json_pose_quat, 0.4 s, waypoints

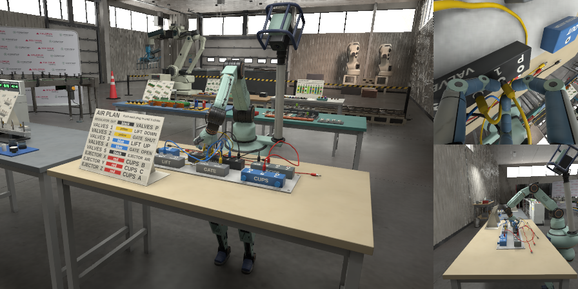R 407 -54 71, -39 -43 -81, -60 -55 58, 22, tips 0 -18 132, 17 10 133, -17 10 132. Base. Camera 1787 631 510, -88 -39 -25, -41 91 3
{"arm": {"position": [0.407, -0.054, 0.071], "rotation": [0.290, 0.876, -0.373, -0.098], "gripper": 0.022, "thumb": [0.000, -0.018, 0.132], "index": [0.017, 0.010, 0.133], "middle": [-0.017, 0.010, 0.132]}, "base": [0.000, 0.000, 0.000]}

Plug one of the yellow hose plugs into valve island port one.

{"arm": {"position": [0.407, -0.054, 0.073], "rotation": [0.109, 0.914, -0.389, -0.038], "gripper": 0.027, "thumb": [0.000, -0.021, 0.133], "index": [0.018, 0.010, 0.133], "middle": [-0.020, 0.011, 0.132]}}
